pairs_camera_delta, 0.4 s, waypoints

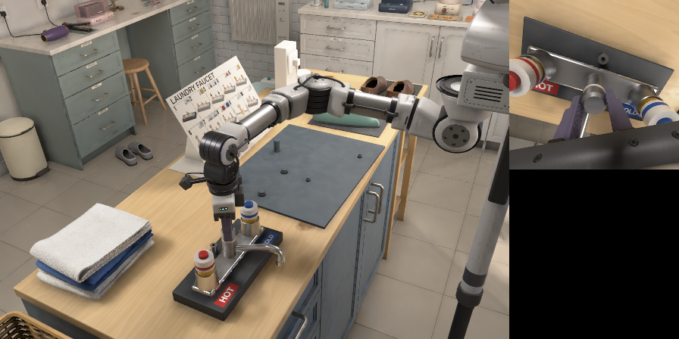R -63 144 1105, 6 84 54, -5 -53 84, 33. Base. Camera 838, -5 -84 -54

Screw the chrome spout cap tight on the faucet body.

rotation rx=+3.0 ry=+40.7 rz=+26.2 grip=-9 | base forward=+0 left=+0 turn_left=+0.0
